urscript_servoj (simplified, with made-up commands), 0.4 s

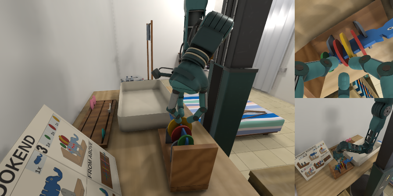R joints -87 5 118 -31 -96 -141, 153 338 184, 2 -3 -100, -80 -60 1, 20, tips 0 -18 152, 15 9 151, -16 9 152. Torso joints 783. Base. Camera 230 681 404, 8 -90 -42, -100 -7 -2
servoj([-1.5271, 0.0878, 2.0623, -0.5367, -1.6708, -2.4646])
rq_move(221)
set_thumb([0.000, -0.018, 0.152])
set_index([0.015, 0.009, 0.151])
set_middle([-0.016, 0.009, 0.152])
set_torso([0.783])
set_base([0.000, 0.000, 0.0000])

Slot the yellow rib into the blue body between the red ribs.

servoj([-1.5236, 0.0626, 2.0143, -0.5315, -1.6071, -2.4290])
rq_move(219)
set_index([0.016, 0.010, 0.153])
set_middle([-0.016, 0.009, 0.153])
set_base([0.000, 0.000, -0.0001])
